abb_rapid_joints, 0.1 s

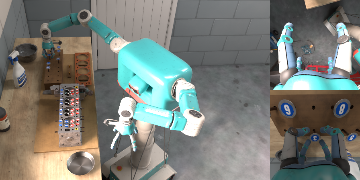R joints 45 103 -76 65 120 -68 -44, 295 -753 111, 1 0 -100, 98 20 1, 41, tips 0 -27 123, 27 0 123, 0 27 123, -27 0 123. L joints 98 68 -73 96 -71 98 -39, 460 277 311, 0 0 -100, 0 -100 0, 126, tips 0 73 123, 73 0 123, 0 -73 123, -73 0 123. Torso joints 493. Base. Camera 1070 910 1441, -52 -52 -68, -75 66 8
T_ROB_R: MoveAbsJ [44.6,103.4,-76.5,64.6,119.8,-67.6,-44.5], vmax, fine, tool0;
T_ROB_R: g_MoveTo 41.0;
T_ROB_R: Set_thumb [0.0,-27.3,122.7];
T_ROB_R: Set_index [26.9,0.0,123.2];
T_ROB_R: Set_middle [0.0,27.1,122.8];
T_ROB_R: Set_ring [-26.6,0.0,123.0];
T_ROB_L: MoveAbsJ [98.0,68.3,-73.4,96.5,-70.8,98.4,-39.2], vmax, fine, tool0;
T_ROB_L: g_MoveTo 126.1;
T_ROB_L: Set_thumb [0.0,72.7,123.1];
T_ROB_L: Set_index [72.8,0.0,123.1];
T_ROB_L: Set_middle [0.0,-72.8,123.1];
T_ROB_L: Set_ring [-72.8,0.0,123.1];
Set_torso [493.5];
Set_base [0.0,0.0,0.0];

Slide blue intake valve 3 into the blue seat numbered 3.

T_ROB_R: MoveAbsJ [43.7,102.7,-76.8,64.3,120.2,-66.4,-44.8], vmax, fine, tool0;
T_ROB_R: g_MoveTo 33.9;
T_ROB_R: Set_thumb [0.0,-23.3,122.7];
T_ROB_R: Set_index [21.9,0.0,123.2];
T_ROB_R: Set_middle [0.0,23.1,122.8];
T_ROB_R: Set_ring [-21.6,0.0,123.0];
Set_base [0.2,0.0,0.0];
